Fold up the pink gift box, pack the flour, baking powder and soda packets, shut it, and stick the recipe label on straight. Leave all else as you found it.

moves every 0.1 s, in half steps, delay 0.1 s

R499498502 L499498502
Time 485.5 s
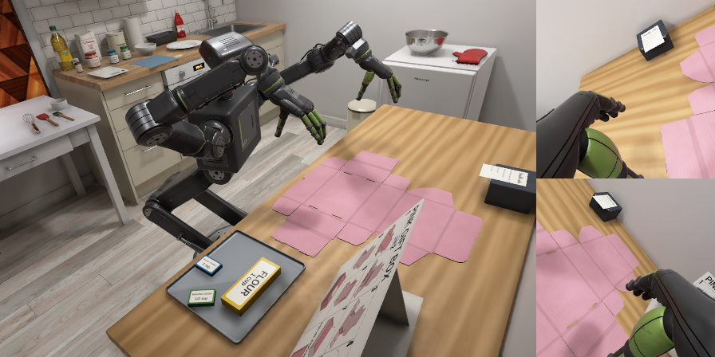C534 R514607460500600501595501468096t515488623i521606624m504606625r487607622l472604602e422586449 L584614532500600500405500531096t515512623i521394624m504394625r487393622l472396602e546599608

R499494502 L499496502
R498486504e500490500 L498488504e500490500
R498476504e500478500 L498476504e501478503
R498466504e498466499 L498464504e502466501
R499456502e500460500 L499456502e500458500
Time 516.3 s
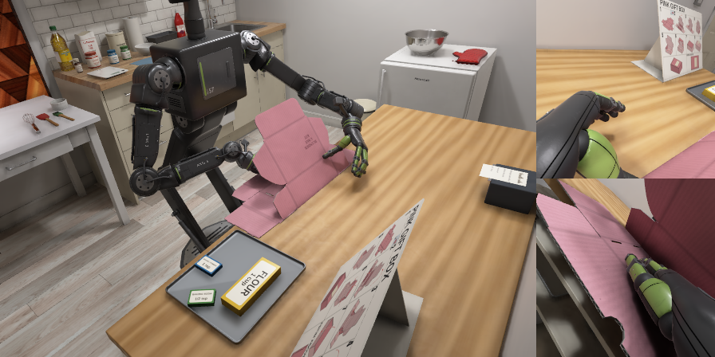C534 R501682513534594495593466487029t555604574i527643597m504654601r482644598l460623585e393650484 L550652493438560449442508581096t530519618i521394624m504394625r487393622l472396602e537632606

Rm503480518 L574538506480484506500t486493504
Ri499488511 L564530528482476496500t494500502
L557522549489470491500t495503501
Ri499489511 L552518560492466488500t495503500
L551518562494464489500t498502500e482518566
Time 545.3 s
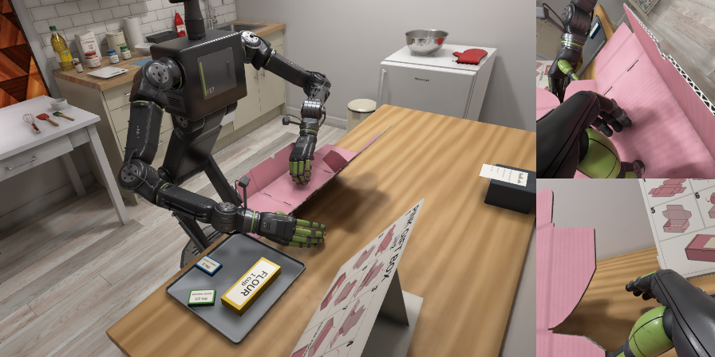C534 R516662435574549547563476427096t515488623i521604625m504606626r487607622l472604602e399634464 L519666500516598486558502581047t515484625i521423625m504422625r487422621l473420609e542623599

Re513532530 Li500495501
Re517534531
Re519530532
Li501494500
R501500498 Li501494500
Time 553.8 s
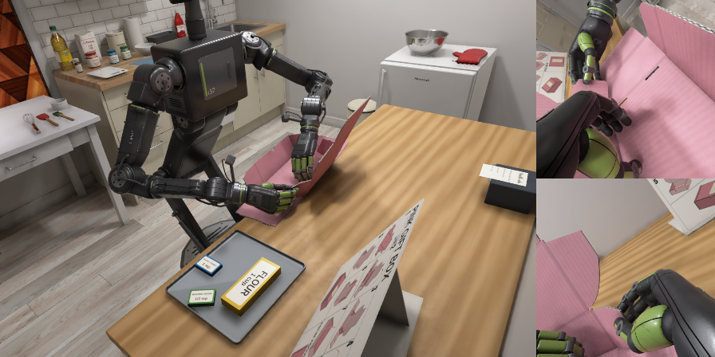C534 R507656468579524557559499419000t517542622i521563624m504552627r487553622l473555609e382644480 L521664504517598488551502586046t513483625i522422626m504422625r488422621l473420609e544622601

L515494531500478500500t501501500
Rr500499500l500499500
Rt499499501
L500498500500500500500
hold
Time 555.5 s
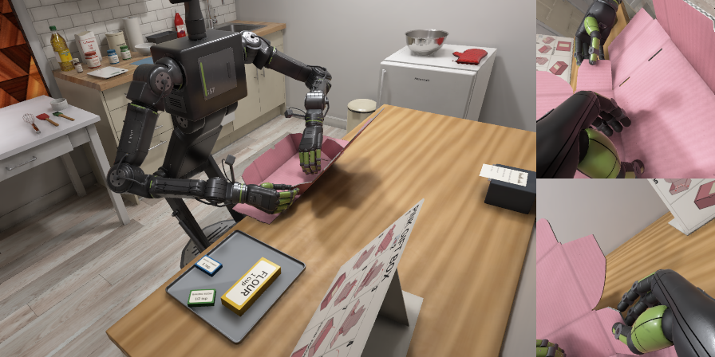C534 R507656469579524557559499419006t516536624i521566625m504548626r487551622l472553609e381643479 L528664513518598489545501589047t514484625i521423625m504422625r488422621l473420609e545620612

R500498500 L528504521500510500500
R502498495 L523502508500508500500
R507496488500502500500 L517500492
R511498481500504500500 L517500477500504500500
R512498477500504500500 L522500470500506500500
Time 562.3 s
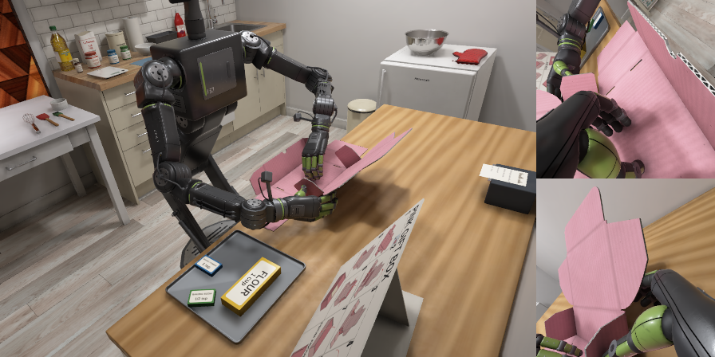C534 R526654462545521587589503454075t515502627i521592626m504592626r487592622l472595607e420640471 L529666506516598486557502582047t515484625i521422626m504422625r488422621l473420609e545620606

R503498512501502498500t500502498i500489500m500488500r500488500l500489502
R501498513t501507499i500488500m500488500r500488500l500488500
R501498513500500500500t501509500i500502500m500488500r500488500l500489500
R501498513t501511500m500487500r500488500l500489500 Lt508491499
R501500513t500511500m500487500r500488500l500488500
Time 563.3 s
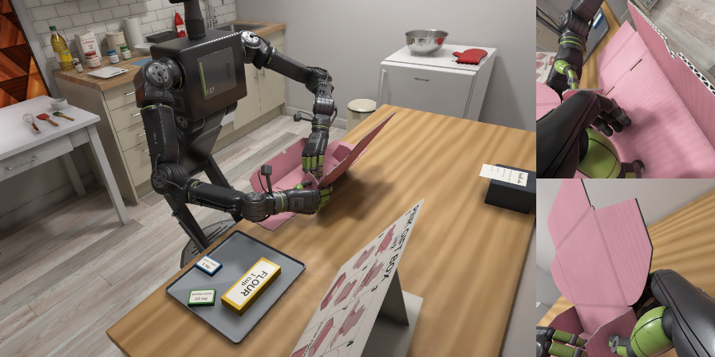C534 R527654469546521586588501453039t515523625i521585626m504568625r487560622l472562609e417642473 L530666506516598486557502582047t515484624i521422625m504422625r488422621l473420609e545620606

R504502511500504500500t501502499
R502502510498504499500t501502499i500494500m500489499r500505500l500505500e489502500
R501502512500504500500t501505499i500495500m500492499
R500502511500506500500t501507499i500495500
R500504511t501509498i500495499m500494498r500497500l501497500
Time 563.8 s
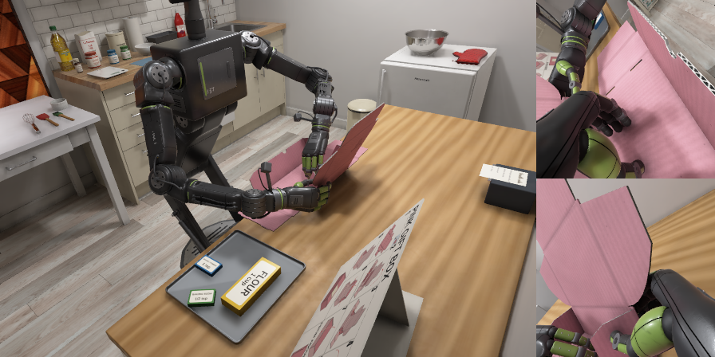C534 R527654472549521585587501450028t515526624i521579626m504560625r487567622l472569610e415644474 L530666506516598486557503582047t515484624i521422626m504422625r488422621l473420609e545620606

R500504509497504501500t501510498i500495499m500494498
R500504509497506501500t500509498i500495499m501493498r500497500l500497500 Li499499500
R499504506t500508498i500496500m501492498
R499504506500504500500t500507498i500496500m501492498r500498500l500498500
R502504505500506500500t500508498i500496500m500492498r500498500l500498500
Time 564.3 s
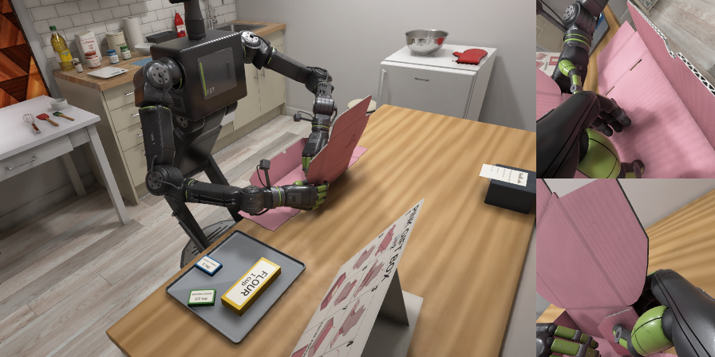C534 R527655474552523582584500446014t515535622i521572625m504556624r487563622l472565610e412645475 L530666506516598486557502582047t515484624i521422625m504422625r488422621l473420609e545620606

R499502506500506500500t500508498i500496499m500493498r500497500l500497500
R499502506499504502500t500509498i500496499m500493498l500497500
R501504507499504502500t501510497i500496499m500491497r500497500 Lt508490500i500500501
R501504507i500496499m500490496l500498500
R500504509500502500500t501511496i500496499m501489495r500498500l500498500
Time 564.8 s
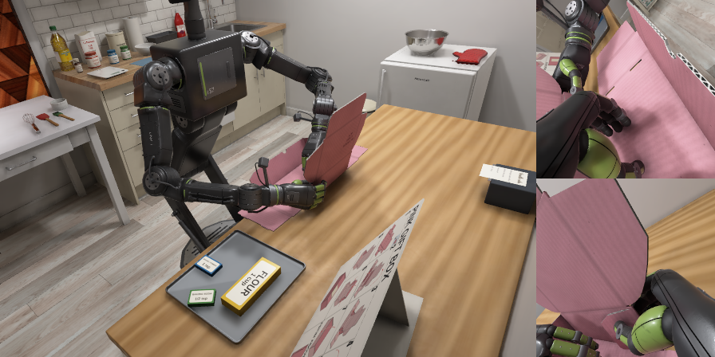C534 R527655475556524579581500442006t515539622i521566624m504554625r487559622l472561610e409645476 L529666506516598486557502582047t515485624i521422625m504422625r488422621l473420609e545620606

Rt501512496i500496500m501487495
R500504509499500502500t501513496i500497500r500499500 Li500499500
Rt501514495i500497500m501486494r500499500l500499500
Rt501516494i500496499m502484493r500497500l500498500
R503506508t501517494m502485494l500497500 Lt509489499
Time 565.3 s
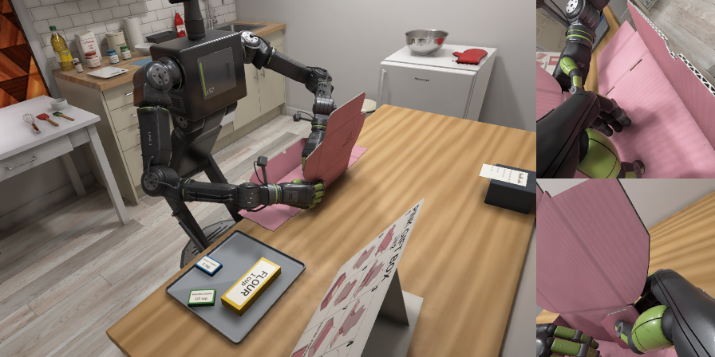C534 R527655475558525578581499441003t515540622i521561623m503555626r487557622l472559610e408646476 L529666506517598486557502582047t515485625i521422625m504422625r488422621l473420609e545620605

Rt501514495m502486494
Rt500510497i499500500
R504506506t500505498i500502500m502489495
R507504499t499502499i500501500m499495498 Lt508489498
R509504489t499500500m499500500r500501500l500502500
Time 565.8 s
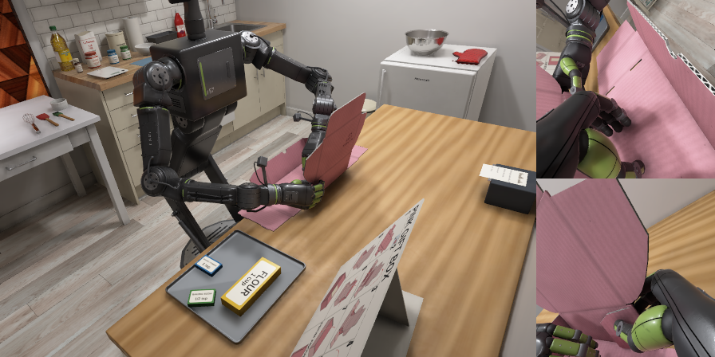C534 R527655475557525578581499441003t516540623i521561623m503555627r487555622l472557610e408646476 L529666506517598486557502582047t515485625i521422625m504422625r488422621l473420609e545620605

R505504474t499498500i500502500m499503500r500504500l500504500
R498502460t499496500i500504501m499505500r500506500l500506500
R482498446t499482501i500518502m499520499r500516500l501514500
R467500442t500466500i500529501m498530500r498528500l501522501
R450500439t500457499i500542498m500531499r498534500l500530498
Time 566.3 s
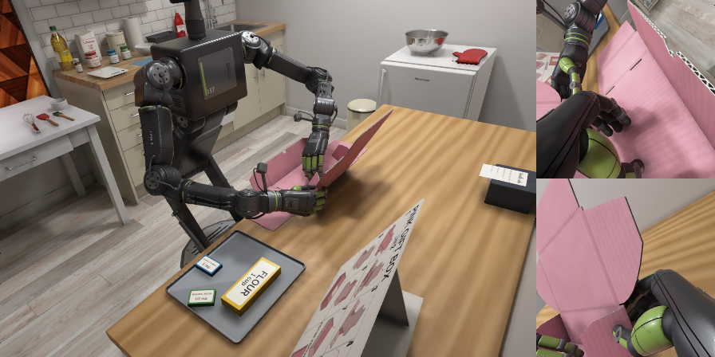C534 R525656466557525578581500441026t515529624i521573625m501567627r487566622l472567610e410644474 L530666506516598486557503582047t515484624i521421625m504422625r488422621l473420609e545621606

R438500442t500464499i500527499m503527500r501529501l499527495 Lt509490500i499501501
R423496457t500481499i500512499m504521499r502521499l500522492 Li499501501
R409494479499500497500t500493499m503514498
R404496510497498492500i500499500r501507499l500507496e408498516 Li499501500
R406500535496496489500m500503499
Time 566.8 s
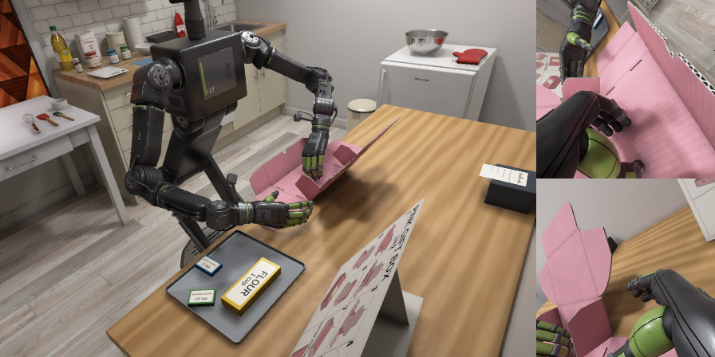C534 R505655456558525578581498441096t515488623i521605624m504605626r487604622l472603603e397643473 L529666506516598486557503582047t515485624i521422626m504422625r488422621l473420609e545620606

R411504548494496489500 Lt509489499
R413506554493494486500
R414506556493494486500
R414506556493496486500 Li501501500
R414508556494494484500 Lt509489499
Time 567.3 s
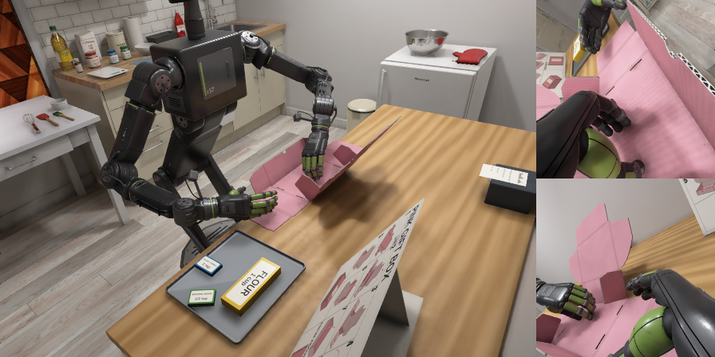C534 R480656469558523578582485444096t515488623i521606624m504607625r488607622l473601604e374644485 L529666506517598486557502582047t515484624i520422625m504422625r488422621l473420609e545620605

R417510555492494483500 Li501501500
R420518557491494481500e454500576
R422528562490492478500e464502576
R432534566489492475500e479508578
R447536571487494475500e491510575
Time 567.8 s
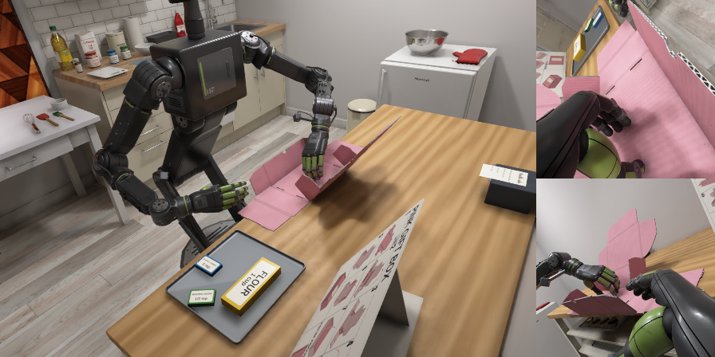C534 R457660485558521579580465451096t515488623i521606624m504607625r488607622l473601604e359644505 L530666506517598486557502582047t515484624i521422625m504422625r488422621l473420609e545620605

R491536575490494483500
R535532574496496489500
R541518546498498495500
R520506515
hold
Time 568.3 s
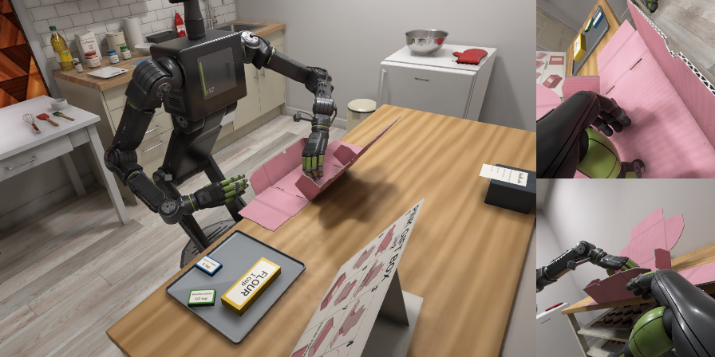C534 R458667502558519579576453456096t515488623i521606624m504607625r488607622l473601604e361648520 L530666506517598486557502582047t515484624i521421625m504422625r488422621l473420609e545620605

hold
Li500503501
hold
hold
hold
R521492472500506500500t500510501i500490501m500489500r500489500l500495503 Lt508490499
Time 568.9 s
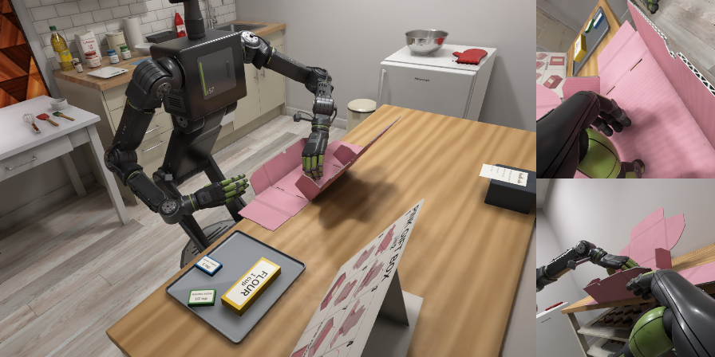C534 R458667502558519579576453456096t515488623i521606624m504607625r488607622l473601604e361648520 L530666506516598486557503582047t515484624i521422626m504422625r488422621l473420609e545621606

R538484449500514500500t500511501m500488500r500488500 Li501502500
R549482449502522501500t500508501i500492501m500488500r500489500
R550484465504526502500t500505500i500494500m500495500r500496500l500497501
R552486477504528502500t500505500m500499500r500497500l500497501 L498534504
R552488486504528502500t500515501i500491501m500498500 Li501502500
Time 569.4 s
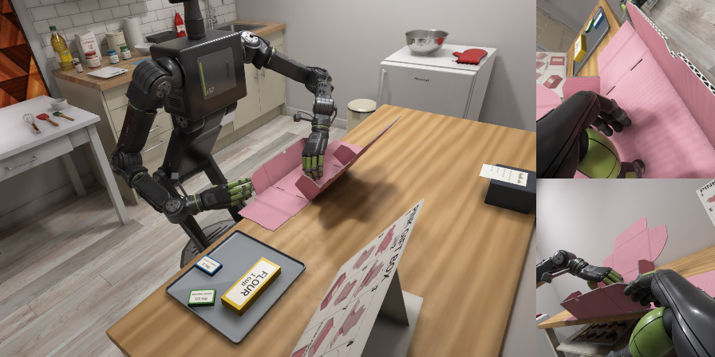C534 R467664492568518571569454445081t515498624i521595625m504593625r488594622l473596607e366651520 L530666506516598486557503582047t515484624i521422626m504422625r488422621l473420609e545621606

R551488494507528505500t501525500i500487501m500494500e512506527
R548488499511524509500t500498500i500501500m500499500l500498501
R543488506518520514500
R536488512520516515500m500504500 Lt507490499
R523492508513510510500i500506499l500501500
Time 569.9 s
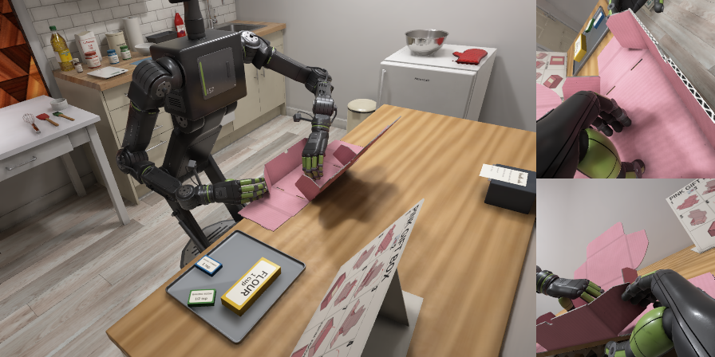C534 R480660491582518555557464427066t515508625i521587626m504590625r488592622l472593608e368652525 L530666506517598486557502582047t516484624i521422626m504422625r488422621l473420609e545620605

Li500502499
Ri501504500
hold
R507500499502500501500t500505500i500493501m500494501r500495500l500495502
R526494505509502510500t500511500i500488500m500488500r500489500l500489502 Lt507490500
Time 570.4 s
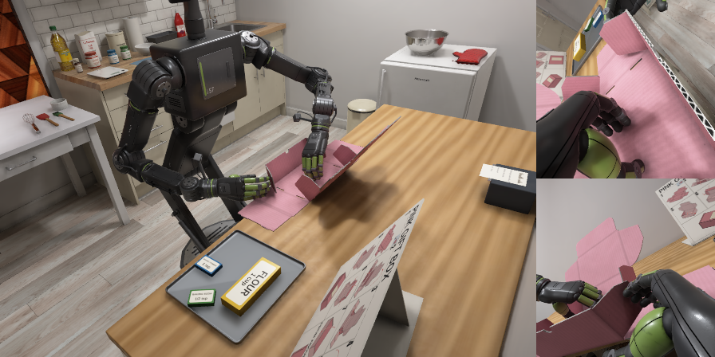C534 R483659492583519552556471422075t515502625i521593625m504592625r488592622l472594608e367651524 L530666506517598486557502582047t515484624i521422625m504422625r488422621l473420609e545620605

R543484512516504518500t500511500m500488500r500489500l500488501e471470378 Li500503501
R537482514514502517500t500510500i500489500m500488500r500489500l500489500e472440315
R525486513507498514500t500510500i500488500m500488500r500488500l500491499
R515494506504496515500t500509500i500488500m500488500r500488500l500489500 Lt507491499
R512500503503496519500t500509500i500487500m500487500r500487500l500488500 Li501502500
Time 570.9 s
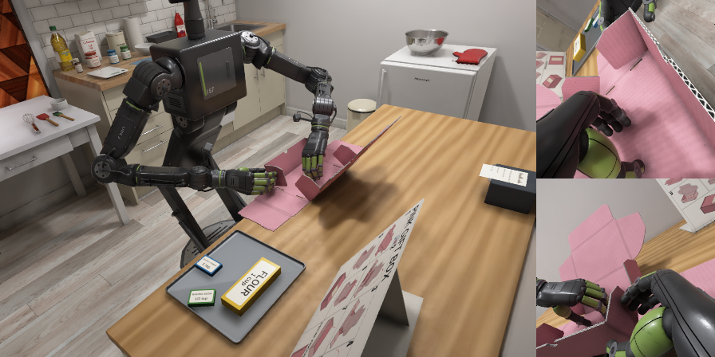C534 R490656495581523554558484420045t515515625i521576626m504575626r488577622l472578609e363640489 L529666506517598486557502582047t515484625i521423625m504422625r488422621l473420609e545620605

R514500508502494521500i500487500m500488500r500487500l500488500
R515498511502492521500t501504499i500498499m500500499r500495500l500496500 Li501501500
R514498513503492519500t501508498i500499498m500503499
R510498511502492514500t501505498i500503499
R510498511500492509500t501508499i500495500m500496500r500495500l500495500
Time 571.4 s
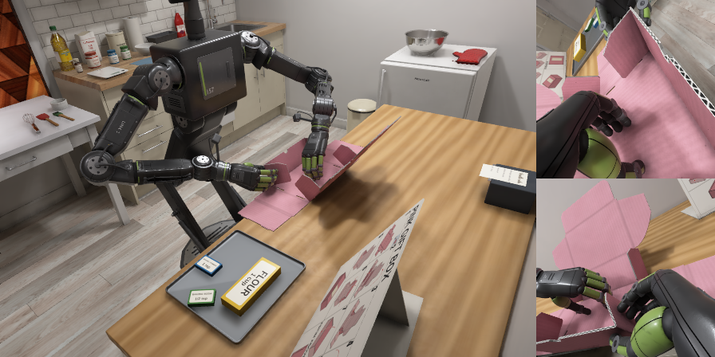C534 R492656498573535558563497423027t514524624i521565625m504565625r488563622l472565609e372624465 L529666506517598486557502582047t515485624i521423625m504422625r488422621l473420609e545620605

R510498511498492505500t501505500i500493500 Lt506490500i501501501
R511498509498492505500i500493499
R510498507498492504500t501506499i500495499m500496499r500497499
R509498508499494502500t501508498m500497499r500497499l500498500e517488486 Lt506489499
R508500508497494503500t502509498i500497499m500497499e518486484 Li501500500
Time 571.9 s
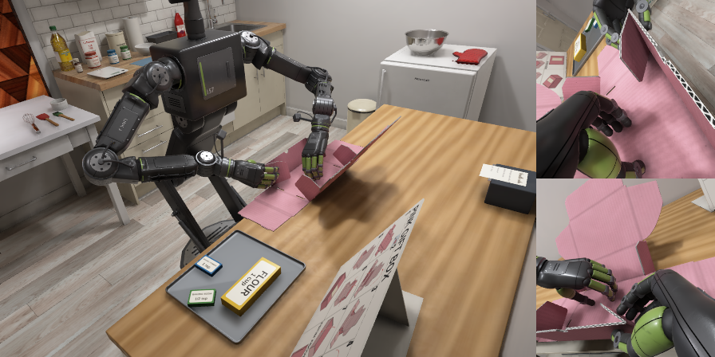C534 R494656500567540563568500427017t514528624i521560624m504561625r488559622l472560609e377620460 L529666506517598486557502582047t515485625i521423626m504422625r488422621l473420609e545620605

R508500508497492503500t502508498i500497499m500497499r500497499l500498500e517486486 Li500499500
R508500508499492502500t502508498i500496499e515488487
R507500505499494502500t502508498m500497500l501498500e514488489
R508500501499494502500t502509498i500497500
R508500501499496502500t501509498i500496499m500497500 Lt506490499
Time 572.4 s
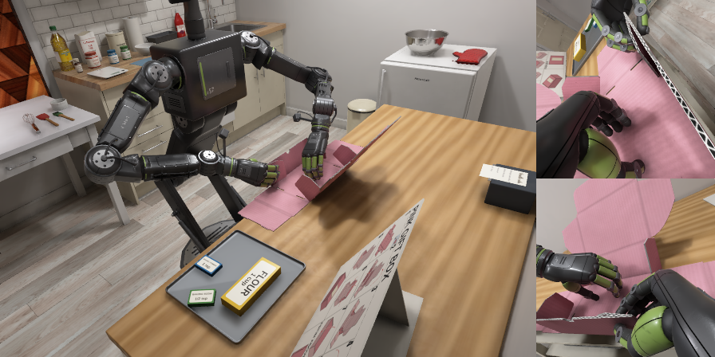C534 R494656502562543565573499431005t515536622i521555623m504557624r487558622l472558609e381617456 L530666506517598486557502582047t515484625i521423625m504422625r488422621l473420609e545620605

R505500502t501510497i500495499m500496499
Rt501512497i499493498m501495499l500499500e510492493
R505500504502498501500t502513495i499492497m501494498r500497499
Rt502515495i499492497
Rt503517494i500491497m500493498l500498499 Lt505490499
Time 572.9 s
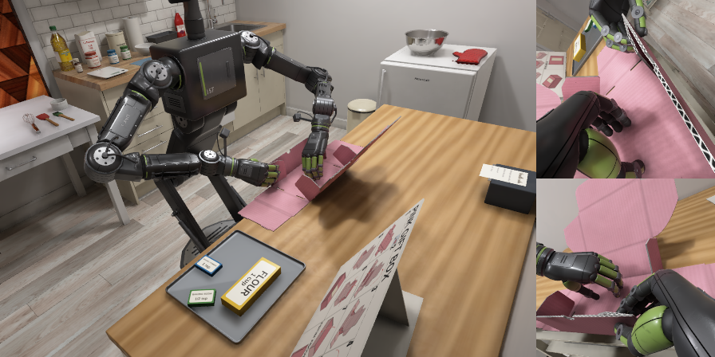C534 R495656502560544566574499433003t515537622i520554624m504556625r487558621l472557609e383614455 L529666506517598486557502582047t515484624i521423625m504422625r488422621l473420609e545620605

Rt502514496i500492498m500494498 Li501499500
Rt502511497i500494498m500495498r501498499l500499500
Rt501507498i500496499m500496498r501499500
Rt501503499i500499499m500497499l500501500 L498512505t502491500i500504501m500505500r500505500l500506500
Rt501501500r500501500l501500500 L494466508t500494500
Rt501500500i500501500m500499500 L494418508t499496500m500505500l500506500e519462502
Rt500499500r499500500 L495384507t499497499i500503499m500501499r500503500
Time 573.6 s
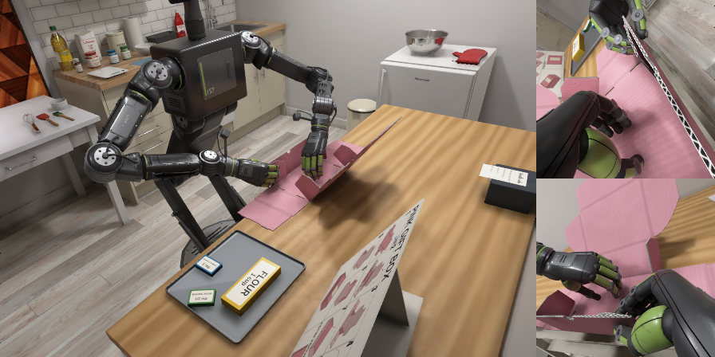C534 R495656502560544567575500433005t515535623i521554624m504555625r488557622l472556609e383614454 L529664507516598488557501582037t517478624i521425626m504426625r488425621l473424609e545620606

L501388512499500502500t500484497i500509498m500504499
Ri500501501r500501500 L522402519501502507500t500497500i500504499m500501500
Rr501500500l499500500 L555424524503506512500t500492498i500507499m500504500
Rt500503499 L587450530505510518500t499509502i500497501m500500501
Ri500499500 L604476532507510523500
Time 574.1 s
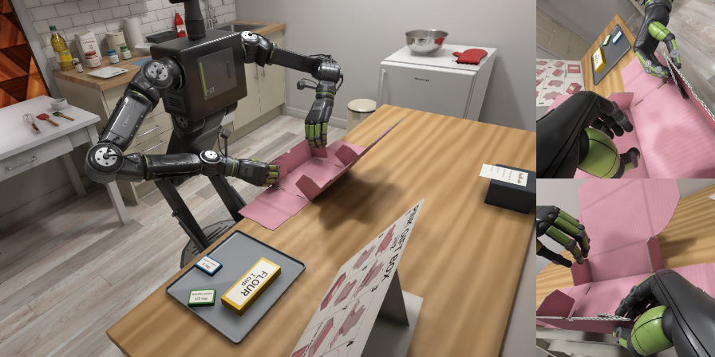C534 R495656502560544567575500433008t515533624i521556625m504556625r487558621l473556609e383614455 L534637510511599488558503581024t516470623i521433625m504429625r488428621l473426609e550607607

Rt500503500 L608492532507510523500
Rt500502500 L584520524505508518500m500499500
L537566510502504510500
Rt500501500 L504586500
Ri500501500 L495562498
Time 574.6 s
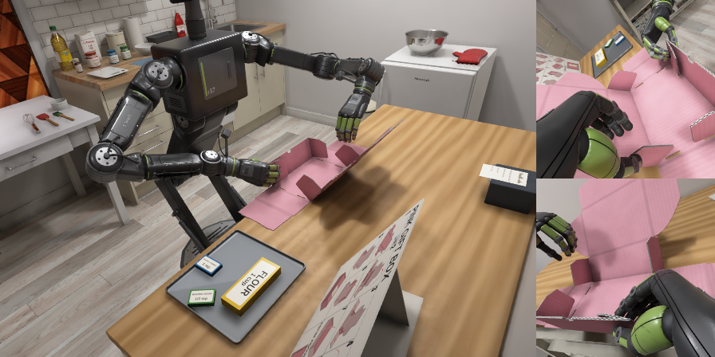C534 R495656502560544567574500433007t515533624i521555625m504556625r488558621l472556609e383614455 L556641516493599492563511577032t515477625i521430625m504429625r488428621l473426609e550607605

L496536498
L496528498
L496522498
Rt501501500 L497510501
hold
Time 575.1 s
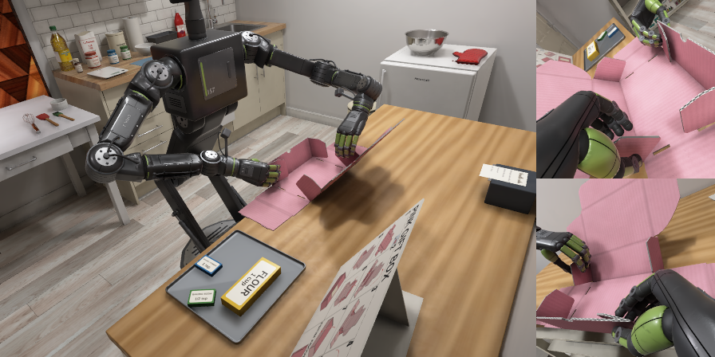C534 R495656502560544567574500433009t515532624i521556625m504556625r488558621l472556609e383614455 L555653515493599493563510577033t515477625i521430625m504429625r488428621l473426609e548612604

L499498502
hold
L502498501500502500500t500494500i500505500m500505500r500504500l500505500
L509496500503504503500
L510494498t500494500i500505500m500505500r500504500l500505500
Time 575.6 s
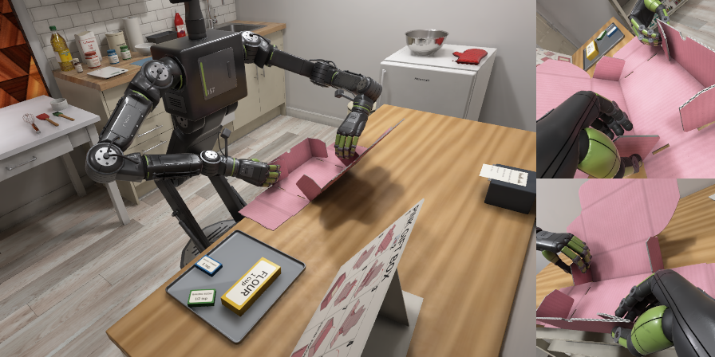C534 R495656502560544567574500433009t515531625i521556625m504556625r488558621l472556609e383614455 L555653515493599493564510577031t515476625i521430625m504430625r488429621l473427609e548613604

Lt500495500i500506500m500505500r500504500l500505500
Rt500501499 L498498504499500497500t500495500i500505500m500505500r500504500l500505500
L492500508494500493500t500495500i500506500m500505500r500504500l500505500e503498519
L488502512486500483500t500495500i500506500m500506500r500504500l500505500
L480506520475500472500t500495500i500506500m500505500r500504500l500505500
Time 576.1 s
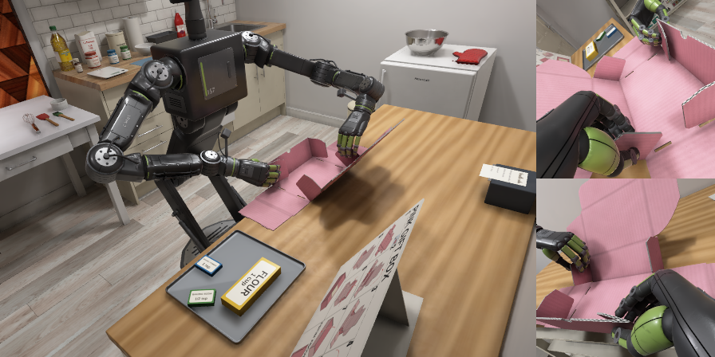C534 R495656502560544567575500433010t515531624i521556625m504556625r488558621l472556609e383614455 L556653515494600492565510576013t515467625i521439626m504438625r488436621l473436609e549612604

Rt500505499i500499500 L474508525468500464500t500495500i500506500m500506500r500504500l500505500
Rt500507499l500499500 L470514528464500458500t500494500i500506500m500506500r500504500l500505500
Ri500498499 L471518527464502458500t500494500i500505500m500506500r500504500l500505500
Rt501505499 L473518521468502464500t501494498i500504498m500501499r500511500l500507500
Rt500503499m500499500 L481518513476500474500t503481492i499510495m501503497l500506500
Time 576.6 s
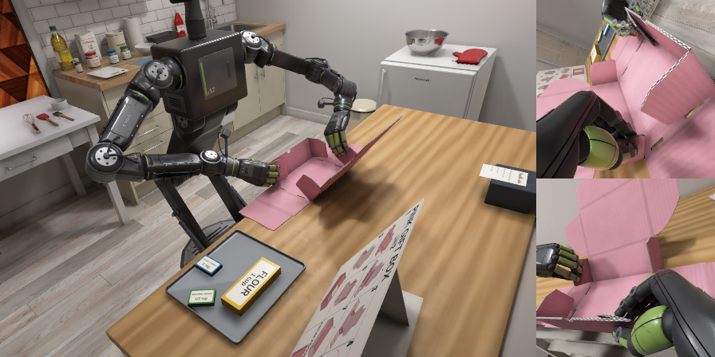C534 R495656502560544567575500433007t515533624i521555625m504556625r488558622l472555609e383614455 L551656520526590465568509573000t514462625i521446627m504446626r488442621l473444609e545616627

Rt500502500i500501501 L490518507488500488500t505470484i499515492m501506495
Rt500501500 L497520503t505466482i498517492m501507496r501505498
Rt500501500 L501522503m500507497r501506497l502503499
Rt500501500 L502522501l501504499
Rt500501500 L502516501i493518491
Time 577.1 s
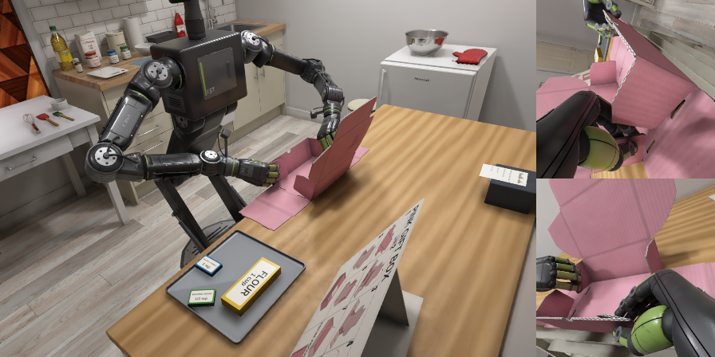C534 R495656502560544567575500433008t515533624i521555625m504556626r488558622l472555609e383614455 L549659522537581454569509572000t516460624i527448625m505447624r487448622l473447610e541618633

Ri500501500 Ll501503499
hold
Rt501501499 Lt505469484i498520490l503504498
Rr499500500 L505510502
L505518502
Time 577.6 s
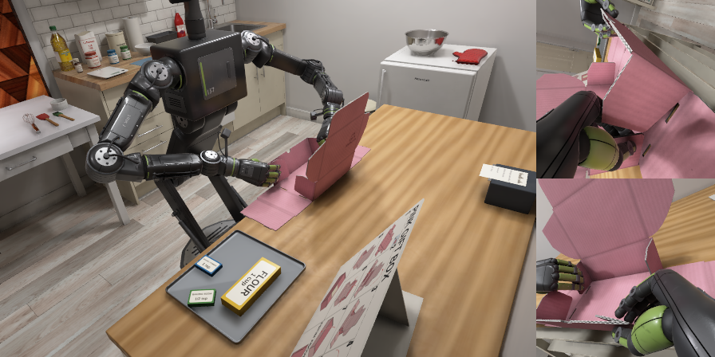C534 R495656502560544567575500433010t514531625i521556625m504556626r488558622l472555609e383614455 L549661521537581454570509571000t514458623i520446626m504447625r487448622l472448610e541619633

L505524502l501502499
hold
L504512502
hold
Rt500502500
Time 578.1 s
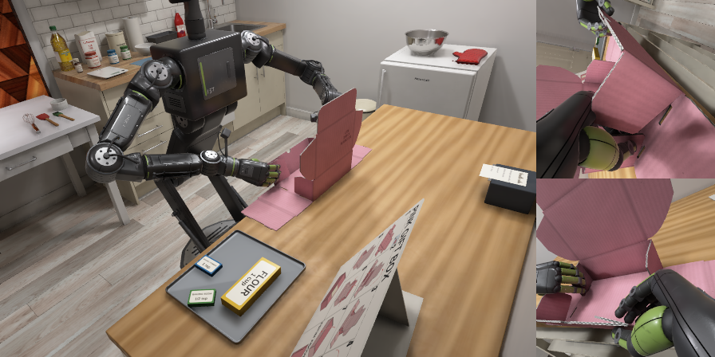C534 R495656502560544567575500433010t515531624i521556625m504556626r487560622l472555609e383615455 L549663522537581454569509571000t515458624i522446626m504447625r487449622l474448609e541620633

R496500500t500501500m500499500 L504512502
R489500500t500501500m500499500r500499500 L504522502
R479498497t500498500i500502500m500502500r500502500l500502500 L504526502
R471498492t500495500i500504500m500504499r500504500l500504500 L505524502t504470485i497522489r501506497l499501499
R464500482t500491500i500511500m500512500r500508500l500510500 Lt504470484i497519491m501508496r501505498l499501500
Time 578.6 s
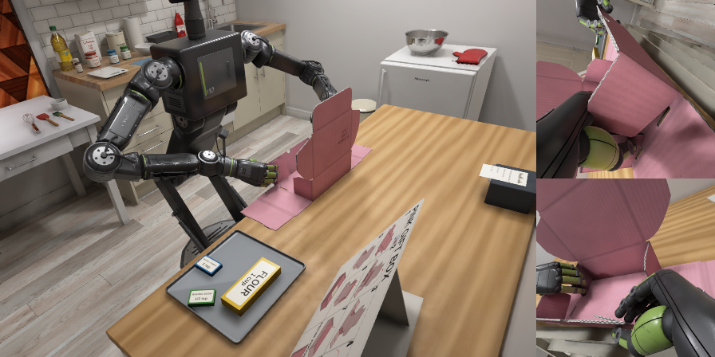C534 R493656502560544567574500433011t515531624i521556625m504558627r487561623l472555609e381614455 L548664521537581454569509571000t515458623i523446626m504447625r487449622l474448609e540620633

R458502466t500482500i500516500m500522498r500520499l500523500
R458500455t500473500i500533499m501529498r501525499l500532499 L506522501502500501500
R467498457t501471500i500533500m501527499r501529499l498530497
R475500463t501482499i500523499m500519499l500518496
R480500467i500509499m500509500l501507497
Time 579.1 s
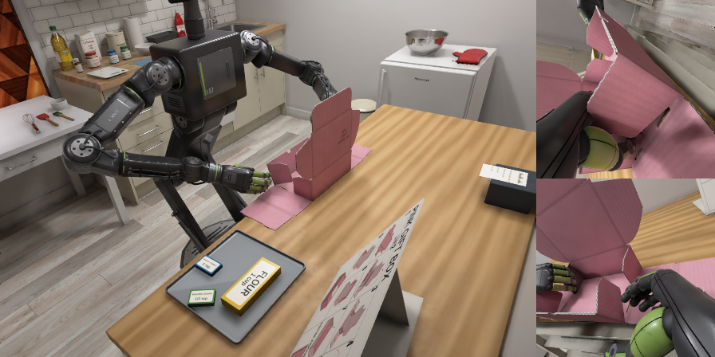C534 R482656493560544567574500433071t515503625i521589626m504590625r487589622l472589609e368608458 L548664521536581454570509571000t515457623i521445626m504447625r487449622l473448609e540620633

R492492474499502497500i500502500l501504498
R520474494500512489500l501502500
R546456514503520484500t500499500
R562448523502524481500l500501500
R569442526503528479500
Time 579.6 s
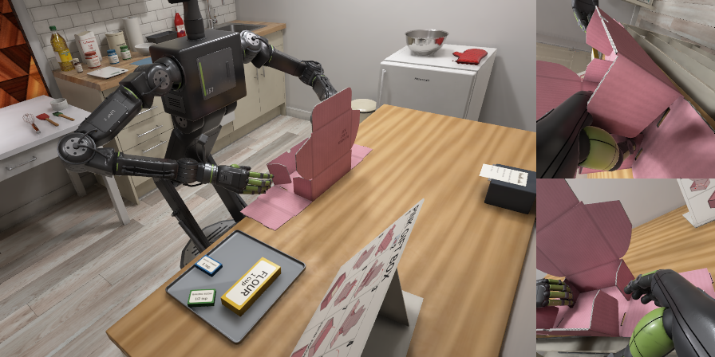C534 R484651489568539562569495428088t515495624i521599625m504599625r488599622l472598606e366609460 L548664521536581454570509571000t515457623i521445626m504447625r487449622l472448609e540620633

R575438529503530477500 L507520505
R575438529504530476500
R577438529504528476500
R579438530503528477500
R582444532502524481500
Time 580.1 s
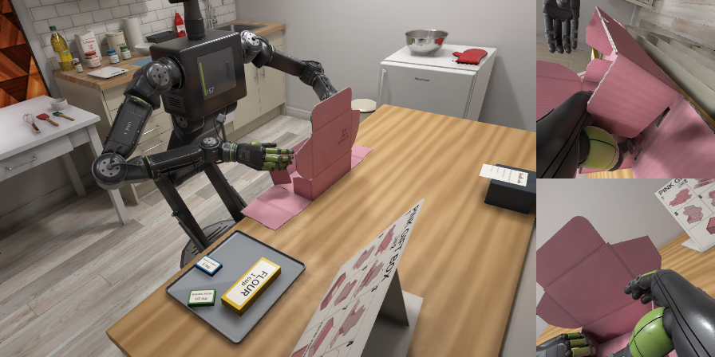C534 R504634496588520542545485412089t515495624i521599626m504599625r488599622l472599605e384628462 L548664521536581454570509571000t515457623i521445626m504446625r487448622l472448609e540620633

R586456538501516487500
R590466544501508494500
R590472544501502498500
R577478523504500502500
R557486490509500504500 L505520502
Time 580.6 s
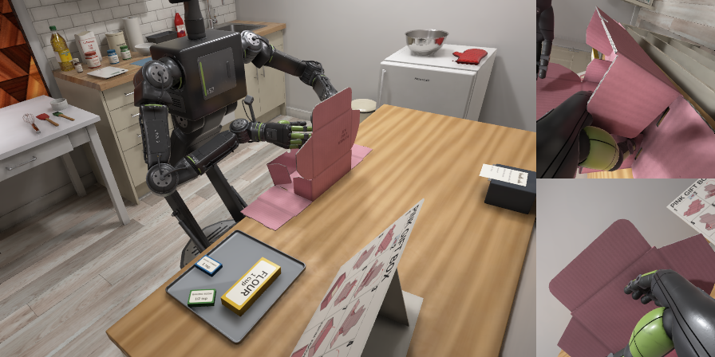C534 R527622506595510531532482407089t515495624i521599626m504599625r488599622l472599605e415643473 L548664521536581454570509571000t515457623i521445626m504446625r487448622l472448609e540620633

R542492468514500504500
R539494460517500505500
R539498460519500506500
R541502461519500506500
R531504470513500506500m499501500
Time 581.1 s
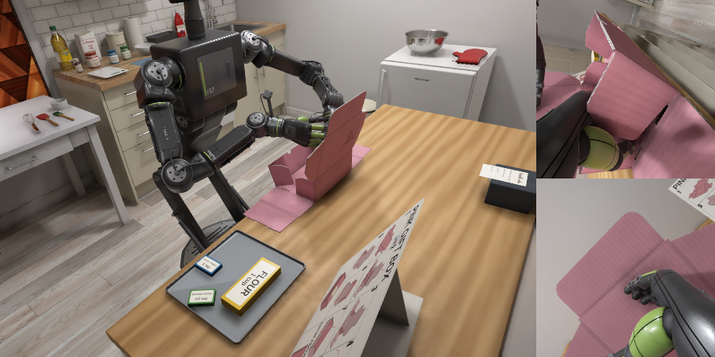C534 R540620500594510532533496406088t515495624i521599626m504598625r488597622l472599605e425639472 L549664521537581454570509571000t515457623i521445626m504446625r487449622l472448609e540620633

Rr499503499
R502500495502500501500m499502500
Rr499504499
hold
R472504503492500499500m500503500r499504500
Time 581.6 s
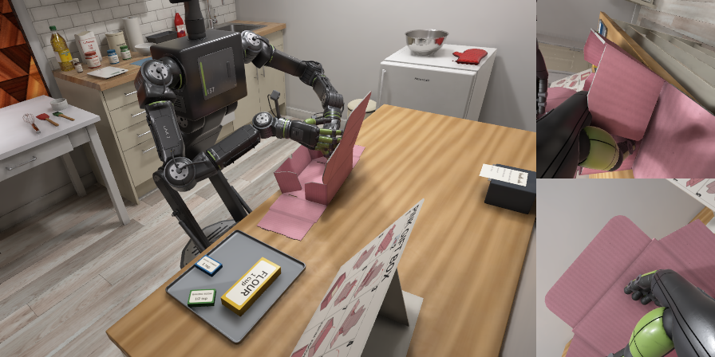C534 R544620496594510533533503406088t515495624i521599626m504597625r488597621l472599605e427638471 L549664521537580453570509571000t514457623i520444626m504446625r487449622l472448609e540620633

R426508509481500494500 Li499522490l501502499
R395512511475500491500r500503500
R388516507477500492500m500499500r501499500
R393528495484500493500r501498500
R403542477491500496500
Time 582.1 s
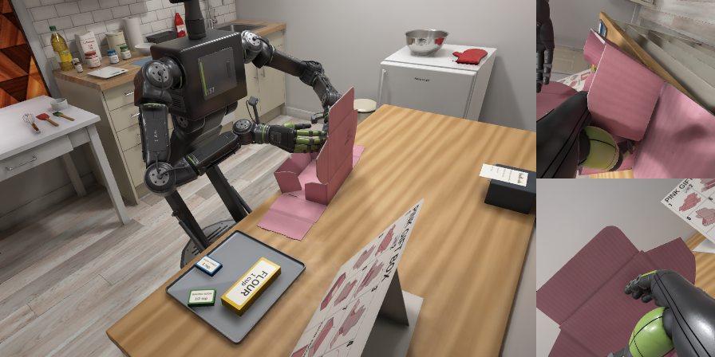C534 R525623497594511531532487406089t515495624i521598626m504600625r487601621l472599605e409640469 L549664521537580453570509571000t514457623i520444626m504446625r487449622l472448609e540620633

R411552465496498498500
R413554460e390458491
R414552467508494501500
R415546480521490507500
R415542489530486511500
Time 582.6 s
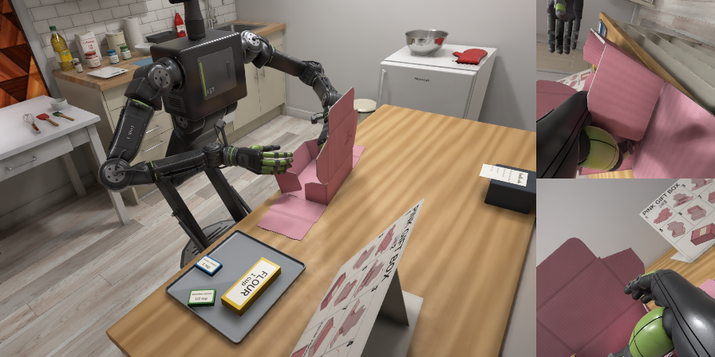C534 R500636489594511532534485407089t515495624i521598626m504599625r488600621l472599605e378631467 L549664521537580453570509571000t514457623i520444626m504446625r487449622l472448609e540620633

R414540491534484513500
R414542491534484513500
R414542491534484513500
R414542491534484513500
R414542491534484513500
